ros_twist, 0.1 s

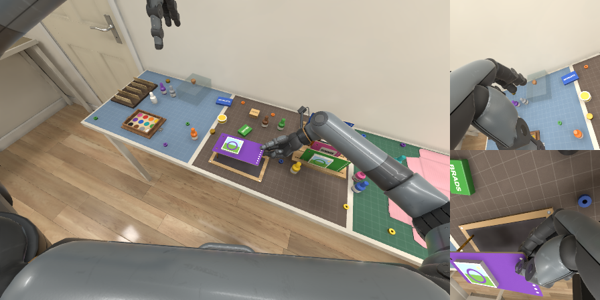R 506 -118 97, -21 97 -10, 7 -9 -99, 0, tips 17 42 122, 24 55 124, 6 54 124, -14 42 57. L 553 170 475, 0 0 -100, -100 0 0, 96, tips 17 13 122, 29 -106 123, 6 -107 125, -18 -107 121. Base. Head 4 56. Camera 121 5 642, 56 4 -83, 7 -100 0

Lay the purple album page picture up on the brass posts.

right_twist: {linear: {x: 0.003, y: 0.002, z: -0.027}, angular: {x: 0.00, y: 0.00, z: 0.00}}
right_gripper: {position: 0.000}
right_thumb: {thumb_x: 0.000, thumb_y: 0.000, thumb_z: 0.000}
right_index: {index_x: 0.000, index_y: 0.000, index_z: 0.000}
right_middle: {middle_x: 0.000, middle_y: 0.000, middle_z: 0.000}
right_ring: {ring_x: 0.000, ring_y: 0.000, ring_z: 0.000}
left_twist: {linear: {x: 0.000, y: 0.000, z: 0.000}, angular: {x: 0.00, y: 0.00, z: 0.00}}
left_gripper: {position: 0.096}
left_thumb: {thumb_x: 0.000, thumb_y: 0.000, thumb_z: 0.000}
left_index: {index_x: 0.000, index_y: 0.000, index_z: 0.000}
left_middle: {middle_x: 0.000, middle_y: 0.000, middle_z: 0.000}
left_ring: {ring_x: 0.000, ring_y: 0.000, ring_z: 0.000}
cmd_vel: {linear: {x: 0.000, y: 0.000}, angular: {z: 0.00}}
head: {pan: 0.00, tilt: 0.00}
